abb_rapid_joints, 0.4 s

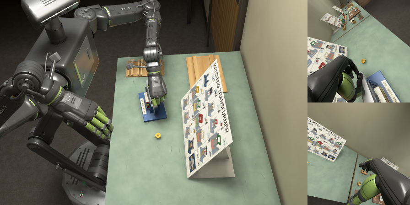R joints 35 115 14 107 118 -94 22, 286 -400 500, 0 0 -100, 100 0 0, 96, tips 15 -12 123, 21 106 124, 4 106 125, -13 107 122, -28 104 102. L joints 76 41 -92 122 68 -51 16, 367 25 102, -3 0 -100, -36 93 1, 7, tips 17 -32 107, 18 -62 108, 6 -44 67, -10 -42 60, -21 -40 54. Torso joints 444. Base. Camera 610 -888 1234, -17 62 -77, 98 19 -6
T_ROB_R: MoveAbsJ [35.4,115.0,14.3,107.1,117.6,-93.7,21.6], vmax, fine, tool0;
T_ROB_R: g_MoveTo 96.0;
T_ROB_R: Set_thumb [15.0,-12.1,123.1];
T_ROB_R: Set_index [21.1,105.7,124.2];
T_ROB_R: Set_middle [4.0,106.3,125.3];
T_ROB_R: Set_ring [-12.5,106.7,121.6];
T_ROB_R: Set_little [-28.2,104.4,102.2];
T_ROB_L: MoveAbsJ [76.1,41.5,-91.5,122.1,67.5,-50.8,16.1], vmax, fine, tool0;
T_ROB_L: g_MoveTo 6.6;
T_ROB_L: Set_thumb [16.7,-31.5,106.7];
T_ROB_L: Set_index [17.9,-61.9,107.6];
T_ROB_L: Set_middle [6.4,-44.4,66.6];
T_ROB_L: Set_ring [-9.8,-41.7,59.6];
T_ROB_L: Set_little [-21.3,-40.5,53.9];
Set_torso [443.8];
Set_base [0.0,0.0,0.0];

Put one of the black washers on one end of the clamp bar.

T_ROB_R: Set_thumb [14.9,-12.0,123.1];
T_ROB_R: Set_index [21.1,105.6,124.3];
T_ROB_L: MoveAbsJ [76.1,41.4,-91.5,122.1,67.5,-50.8,16.1], vmax, fine, tool0;
T_ROB_L: g_MoveTo 9.9;
T_ROB_L: Set_thumb [16.6,-28.0,107.2];
T_ROB_L: Set_index [17.4,-65.4,107.6];
T_ROB_L: Set_middle [6.4,-44.4,66.3];
T_ROB_L: Set_ring [-9.9,-41.7,59.6];
T_ROB_L: Set_little [-21.2,-40.6,53.6];
Set_base [0.0,-0.1,0.0];
